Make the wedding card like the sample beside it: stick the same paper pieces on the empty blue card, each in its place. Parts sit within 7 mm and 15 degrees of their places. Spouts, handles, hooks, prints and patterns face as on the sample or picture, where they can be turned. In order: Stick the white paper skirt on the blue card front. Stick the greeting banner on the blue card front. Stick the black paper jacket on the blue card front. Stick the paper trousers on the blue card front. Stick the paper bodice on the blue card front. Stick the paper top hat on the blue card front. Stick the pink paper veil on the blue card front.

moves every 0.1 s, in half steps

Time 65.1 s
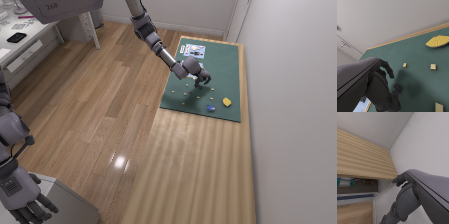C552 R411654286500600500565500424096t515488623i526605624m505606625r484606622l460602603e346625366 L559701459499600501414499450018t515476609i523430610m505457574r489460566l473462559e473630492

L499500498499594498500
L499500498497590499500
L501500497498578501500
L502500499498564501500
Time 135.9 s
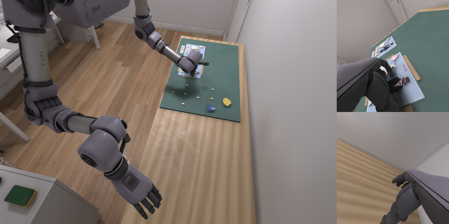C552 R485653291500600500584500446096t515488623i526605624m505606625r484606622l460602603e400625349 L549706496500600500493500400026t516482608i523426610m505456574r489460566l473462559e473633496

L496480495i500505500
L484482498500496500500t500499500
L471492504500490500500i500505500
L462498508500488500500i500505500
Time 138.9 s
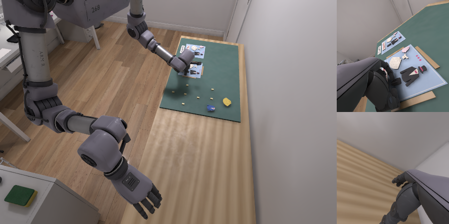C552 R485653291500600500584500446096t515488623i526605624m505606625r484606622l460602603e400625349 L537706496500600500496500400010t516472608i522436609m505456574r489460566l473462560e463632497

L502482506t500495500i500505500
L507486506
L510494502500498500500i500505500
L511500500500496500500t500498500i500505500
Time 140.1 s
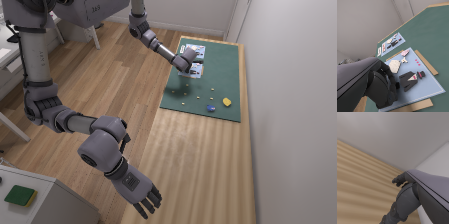C552 R485653291500600500584500446096t515488623i526605624m505606625r484606622l460602603e400625349 L539705497500600500498500400000t516461609i521450610m505456574r489460566l473462560e465632498

L497510499t500498498i500503498m500500498r500500498l500500498
L496510500t501497498i500504497m500500497r500500497
L496512500t501496499i500504498m500500497r500500497l500500497
Lm500500497r500500497
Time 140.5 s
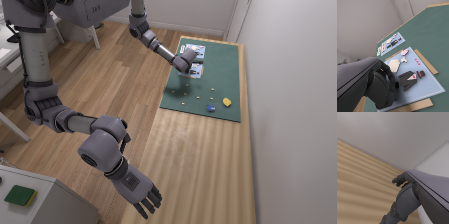C552 R485653291500600500584500446096t515488623i526605624m505606625r484606622l460602603e400625349 L539706497500600500498500400000t515460607i521450608m505456572r489460564l473462558e465632498

Lm500500497r500500497l500500498
Lm500500497r500500497l500500498
Lm500500497r500500497l500500498
Lm500500497l500500498
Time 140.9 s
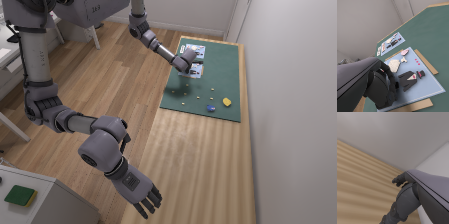C552 R485654291500600500584500446096t515488623i526605624m505606625r484606622l460602603e400625349 L539706497501600500498500400000t516460607i521451608m505456568r489460560l473462555e465632498

Lm500500497r500499498l500499498
Lm500499498
Lr500499499l500499499
Lr500499499l500499499
L496508500
L496506500
L497504499
hold
L497502499
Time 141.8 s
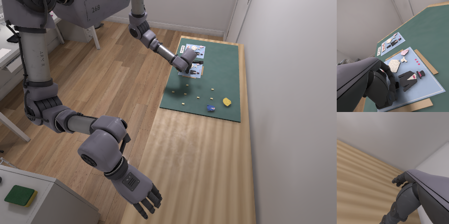C552 R485653291500600500584500446096t515488623i526605624m505606625r484606622l460602603e400625349 L539706497500600500498500400000t516460607i521451609m505455565r488458557l472460552e465632498

hold
L498502501
hold
L500500500
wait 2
L500500500
L500498500
L500496500
L500496500
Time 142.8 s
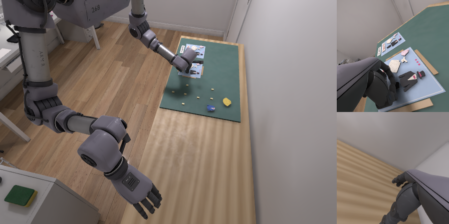C552 R485653291500600500584500446096t515488623i526605624m505606625r484606622l460602603e400625349 L539705497500600500498500400000t516460608i521451609m505455565r488458557l472460552e465632498

hold
Lt500498499i500502499
Lm500500501r500500501l500500501
Lm500501502r500501502l500501502
L500496500m500501502r500501502
L497492499t501499499m500500502r500501502
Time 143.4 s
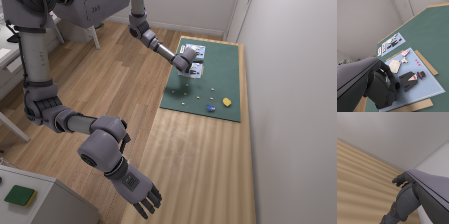C552 R485653291500600500584500446096t515488623i526605624m505606625r484606622l460602603e400625349 L539705497500600500498500400000t515460608i521450609m505456567r488459559l473461554e465632498

L488492498m500500501
L474496496m500500501
L449500494500502500500i500501499
L429502491t500498499
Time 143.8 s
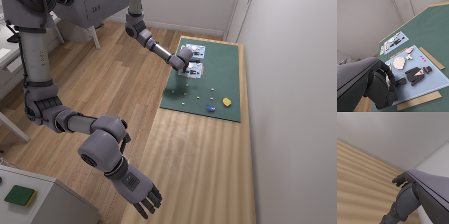C552 R485653291500600500584500446096t515488623i526605624m505606625r484606622l460602603e400625349 L532703496500600500497500400000t515461608i521450609m505456568r488459560l473461554e460631499

L436502493500502500500
L458504494500502500500
L483508496i500502499
L495514498
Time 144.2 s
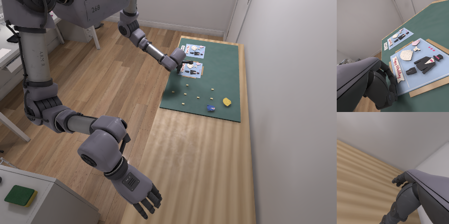C552 R485653291500600500584500446096t515488623i526605624m505606625r484606622l460602603e400625349 L524705495500600500496500400000t515461608i521450609m505456568r488459560l473461554e451630497

L500514500
L502508499
L502502499
L504500498
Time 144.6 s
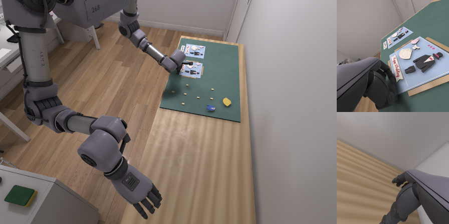C552 R485653291500600500584500446096t515488623i526605624m505606625r484606622l460602603e400625349 L525706495500600500496500400000t515461608i521450609m505456568r488459560l473461554e452630497

L506500499
hold
hold
hold
L498492501
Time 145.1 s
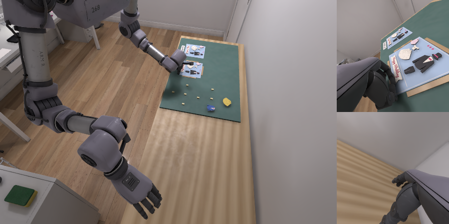C552 R485653291500600500584500446096t515488623i526605624m505606625r484606622l460602603e400625349 L525706495500600500496500400000t515461608i521450609m505456568r488459560l473461554e452630497

L496484502
L501486506500502500500
L508492514500506500500
L523496534500512500500
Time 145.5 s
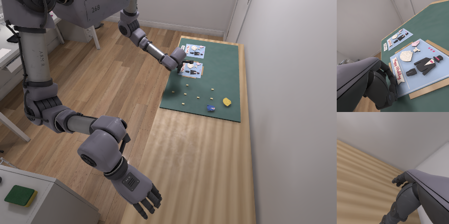C552 R485653291500600500584500446096t515488623i526605624m505606625r484606622l460602603e400625349 L526704496500600500494500400000t515461608i521450609m505456568r488459560l473461554e452630499

L535496557500520500500
L550498581500530500500
L557500593500536500500
L555502587500532500500
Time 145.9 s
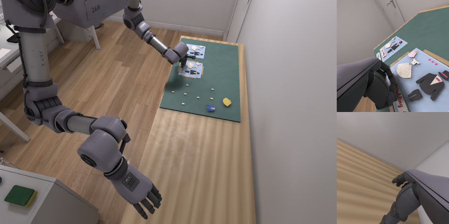C552 R485653291500600500584500446096t515488623i526605624m505606625r484606622l460602603e400625349 L535703511500600500475500403000t515461608i521450609m505456568r488459560l473461554e458625514

L544502568500526500500
L530502544500518500500
L514502522499510498500
L505508507
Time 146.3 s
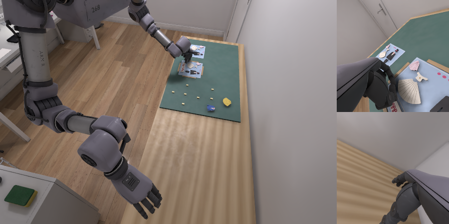C552 R485653291500600500584500446096t515488623i526605624m505606625r484606622l460602603e400625349 L542704521500600499462499407000t515461608i521450609m505456568r488459560l473461554e462621524

L501514502
L500512500
L500508500
L501504497
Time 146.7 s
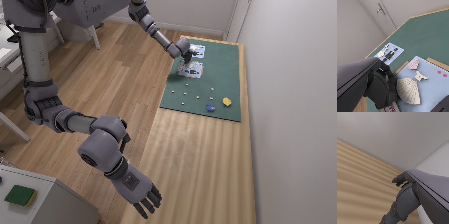C552 R485653291500600500584500446096t515488623i526605624m505606625r484606622l460602603e400625349 L542706522500600499462499408000t515461608i521450609m505456568r488459560l473461554e463622523

L502502495
L502500495
Lt501498499i500502499
L502500499t501496499i500503498
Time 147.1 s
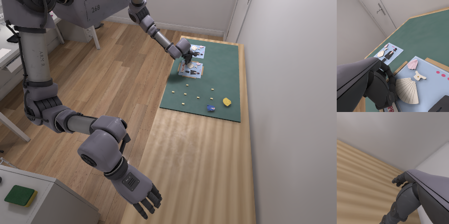C552 R485654291500600500584500446096t515488623i526605624m505606625r484606622l460602603e400625349 L542706521500600499462499407000t515460608i521450609m505456568r488459560l473461554e463622523

Lt501498500i500502499
hold
Li500503499
L500498500t501498499i500502499
L498490501i500503498
L499482503i500502499
L508484503501496502500
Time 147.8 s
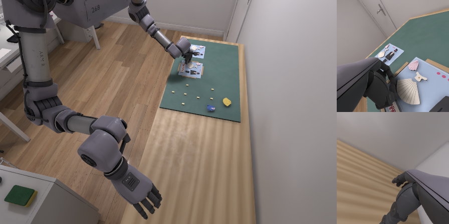C552 R485653291500600500584500446096t515488623i526605624m505606625r484606622l460602603e400625349 L542704521500600499462500408000t515460608i521451609m505456568r488459560l473461554e463621524

L522492501501490502500
L557496495500480500500t501497499i500503498
L585496494502468499500m500500499r500499499
L606498494502460499500t501496499i500504498m500500498l500500499
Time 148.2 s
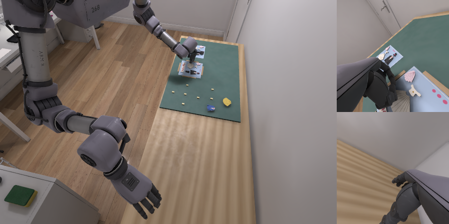C552 R485654291500600500584500446096t515488623i526605624m505606625r484606622l460602603e400625349 L549703521500600499471499404000t515460608i521451609m505456568r488459560l473461554e473624520

L602502493500460500500t501498499i500502499r500499498
L570504496500472500500r500501500
L539504499500484500500m500500501r500501501l500500501
L511510500
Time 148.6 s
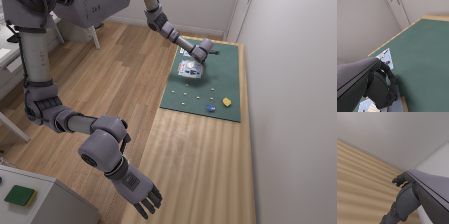C552 R485653291500600500584500446096t515488623i526605624m505606625r484606622l460602603e400625349 L567704520500600500495500400000t515460608i521451609m505456566r488459559l473461554e490627510

L504514498r500500501
L500512500m500500501
L500506500i500501499
L497502499t500499499
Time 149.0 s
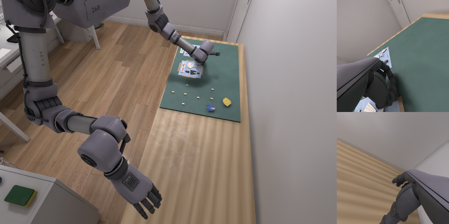C552 R485653291500600500584500446096t515488623i526605624m505606625r484606622l460602603e400625349 L568706520500600500496500400000t515460608i521450609m505456568r488459560l473461554e491627508

L495502498
L495502498
L496500500
hold
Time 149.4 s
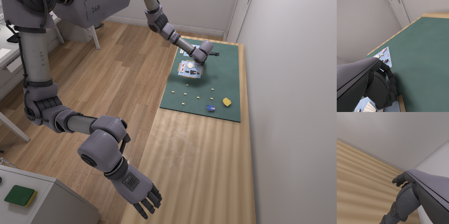C552 R485654291500600500584500446096t515488623i526605624m505606625r484606622l460602603e400625349 L567706520500600500496500400000t515461608i521450609m505456568r488459560l473461554e490628508

hold
hold
Li500502499
hold
L503490501
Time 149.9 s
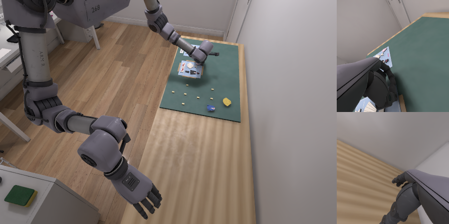C552 R485653291500600500584500446096t515488623i526605624m505606625r484606622l460602603e400625349 L567706520500600500496500400000t515461608i521451609m505456568r488459560l473461554e490628508

L504482500t501498499
L497484499
L486494497501498502500
L470500496
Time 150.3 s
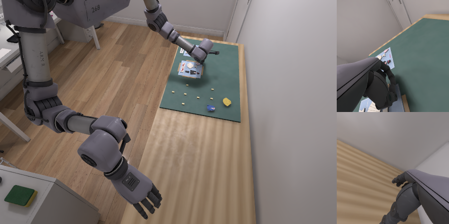C552 R485653291500600500584500446096t515488623i526605624m505606625r484606622l460602603e400625349 L566703519500600500496500400000t515461608i521451609m505456568r488459560l473461554e489627510

L460502493502496499500
L465502493
L475504493500498500500
L490506498
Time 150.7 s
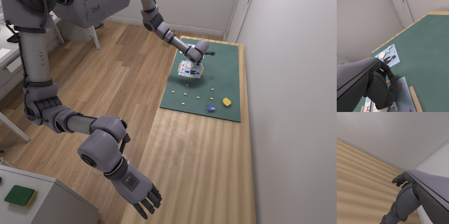C552 R485653291500600500584500446096t515488623i526605624m505606625r484606622l460602603e400625349 L559704518500600501498501400000t515461608i521451609m505456568r488459560l473461554e484628511

L497510499
L500510500
L499510498
L498508501
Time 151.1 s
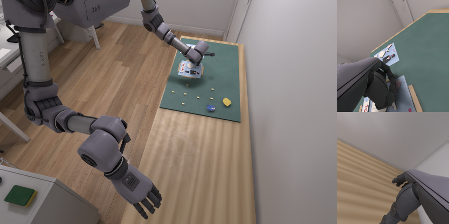C552 R485653291500600500584500446096t515488623i526605624m505606625r484606622l460602603e400625349 L559706518500600501498501400000t515461607i521451609m505456568r488459560l473461554e484628510

L496510500t501497499i500502499
Lt501496499i500503498m500500499r500500499l500500499
Lm500500498r500499498
Ll500499498
Lm500499498
Lr500500499
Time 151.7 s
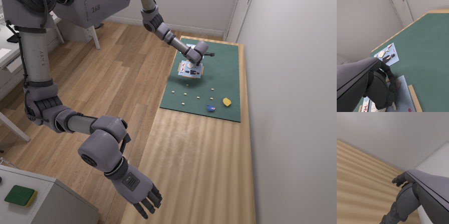C552 R485654291500600500584500446096t515488623i526605624m505606625r484606622l460602603e400625349 L559706518500600500498500400000t515460607i521451608m505456565r488458558l472460552e484628510

hold
hold
hold
hold
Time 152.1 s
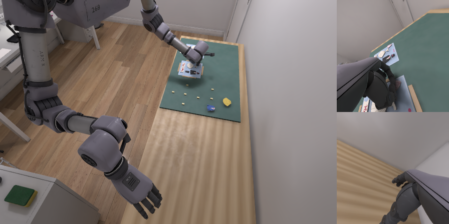C552 R485654291500600500584500446096t515488623i526605624m505606625r484606622l460602603e400625349 L559706518500600500498500400000t515460607i521451608m505455565r488458558l472460552e484628510

L497506499
L497504499
hold
L498502501i500503499
L498500501
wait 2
L500500500
hold
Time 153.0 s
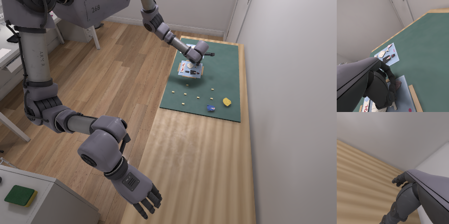C552 R485653291500600500584500446096t515488623i526605624m505606625r484606622l460602603e400625349 L559706518500600500498500400000t515460607i521451608m505455565r488458558l472460552e484628510

hold
L500498500
hold
L500496500
L500496500
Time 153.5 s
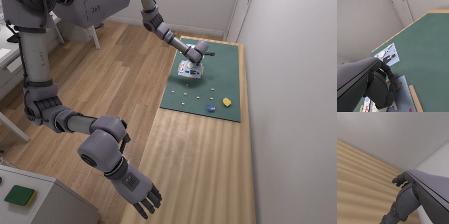C552 R485653291500600500584500446096t515488623i526605624m505606625r484606622l460602603e400625349 L559705518500600500498500400000t515460608i521451609m505455565r488458558l472460552e484628510

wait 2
Lt501498500i500502500r500500501
Lm500501501l500501501
L500498500i500502499m500501502r500500502l500501502
L500494500t501498499m500501502r500501502
L500492500m500500502
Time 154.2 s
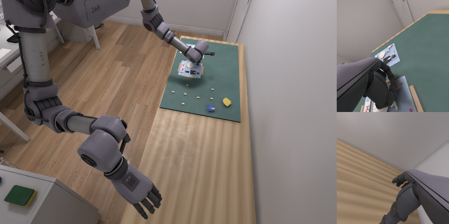C552 R485653291500600500584500446096t515488623i526605624m505606625r484606622l460602603e400625349 L559704518500600500498500400000t515460608i521451609m505456567r488458560l473461554e483628511

L493492503i500501499
L482494508500502500500t501499499
L477500512500504500500
L479506511
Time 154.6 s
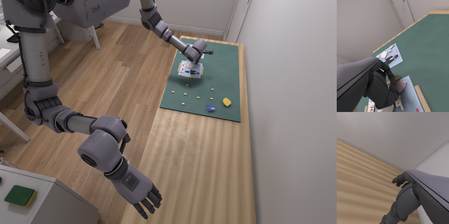C552 R485654291500600500584500446096t515488623i526605624m505606625r484606622l460602603e400625349 L556703519500600500497500400000t515461608i521450609m505456568r488459560l473461554e481627514

L487512506
L494514502
L500512500
L500508500
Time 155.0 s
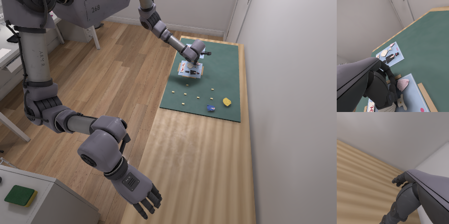C552 R485653291500600500584500446096t515488623i526605624m505606625r484606622l460602603e400625349 L554706520500600500496500400000t515461608i521450609m505456568r488459560l473461554e479627514

L504504498
L506500498
L506498498
L502500499
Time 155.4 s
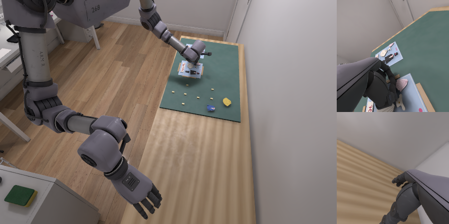C552 R485653291500600500584500446096t515488623i526605624m505606625r484606622l460602603e400625349 L555706520500600500496500400000t515461608i521450609m505456568r488459560l473461554e480627513

hold
hold
Li500503498
hold
L500498500
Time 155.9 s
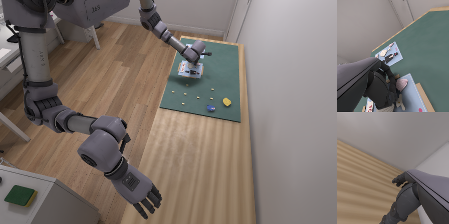C552 R485653291500600500584500446096t515488623i526605624m505606625r484606622l460602603e400625349 L555706520500600500496500400000t515461608i521451609m505456568r488459560l473461554e480627513

L498490501i500501499
L496484502500502500500
L498486496500506500500
L501492487500514500500
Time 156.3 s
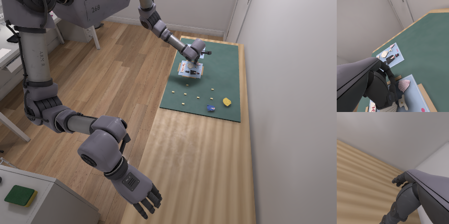C552 R485653291500600500584500446096t515488623i526605624m505606625r484606622l460602603e400625349 L555704520500600500495500400000t515461608i521450609m505456568r488459560l473461554e479627515

L505496467500532500500
L508498453500548500500
L510502443498558501500
L509504446498556501500
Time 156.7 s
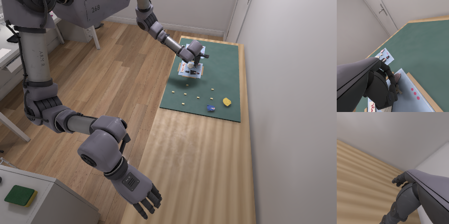C552 R485653291500600500584500446096t515488623i526605624m505606625r484606622l460602603e400625349 L556703511500600500465500406000t515461608i521450609m505456568r488459560l473461554e474628512

L507504460499542498500
L503504477499524498500
L502508490
L501512497500502500500
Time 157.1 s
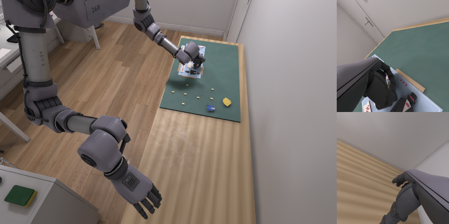C552 R485653291500600500584500446096t515488623i526605624m505606625r484606622l460602603e400625349 L557704505500600500447500415000t515461608i521450609m505456568r488459560l473461554e471629511

L500512500
L500508500
L499504503
L497502503
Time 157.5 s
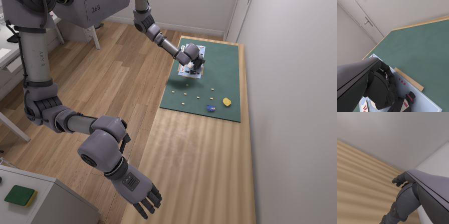C552 R485653291500600500584500446096t515488623i526605624m505606625r484606622l460602603e400625349 L557706505500600500447500415000t515461608i521450609m505456568r488459560l473461554e471629510

L495500504
hold
hold
hold
L498500501
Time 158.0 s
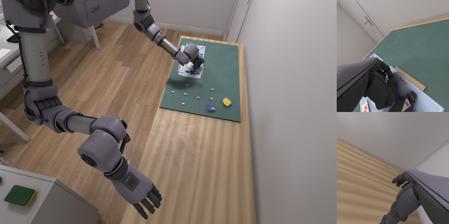C552 R485653291500600500584500446096t515488623i526605624m505606625r484606622l460602603e400625349 L557706506500600500447500415000t515461608i521450609m505456568r488459560l473461554e471629510

L499500503
L499500503
hold
hold
L501490497
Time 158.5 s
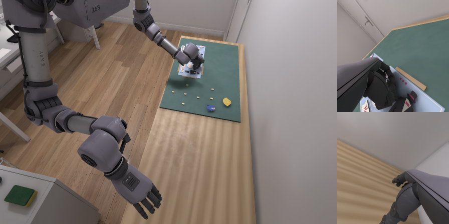C552 R485653291500600500584500446096t515488623i526605624m505606625r484606622l460602603e400625349 L557706506500600500447500415000t515461608i521450609m505456568r488459560l473461554e471629510

L503482497
L503484492
L502492484
L503498462
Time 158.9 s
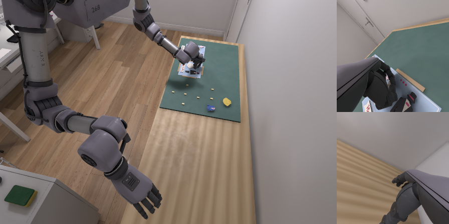C552 R485654291500600500584500446096t515488623i526605624m505606625r484606622l460602603e400625349 L557703505500600500447500415000t515461608i521450609m505456568r488459560l473461554e470629510

L504498444
L505500435
L505504437
L504504455
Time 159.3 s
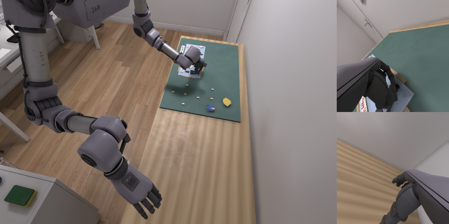C552 R485653291500600500584500446096t515488623i526605624m505606625r484606622l460602603e400625349 L558703494500600500447500415000t515461608i521450609m505456568r488459560l473461554e471632499

L502504473
L501508491
L499514498
L500512500
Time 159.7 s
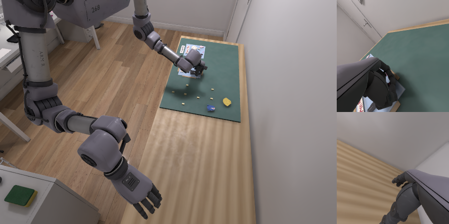C552 R485653291500600500584500446096t515488623i526605624m505606625r484606622l460602603e400625349 L558705489500600500447500415000t515461608i521450609m505456568r488459560l473461554e471633496

L500508500
L499504503
L498500505
L498500505
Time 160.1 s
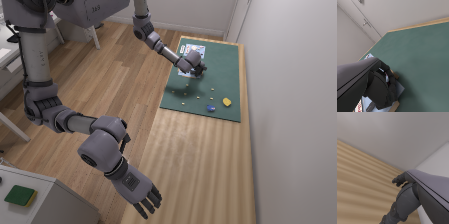C552 R485653291500600500584500446096t515488623i526605624m505606625r484606622l460602603e400625349 L558706490500600500447500415000t515461608i521450609m505456568r488459560l473461554e471633496

L500500504
L499500503
hold
hold
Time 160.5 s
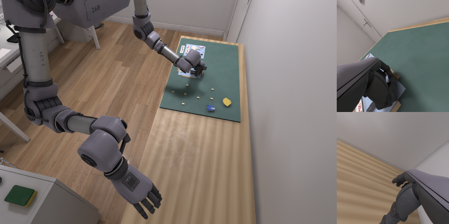C552 R485653291500600500584500446096t515488623i526605624m505606625r484606622l460602603e400625349 L558706490500600500447500415000t515461608i521450609m505456568r488459560l473461554e471633496

hold
L499492498
L498484496
L495484498500496500500
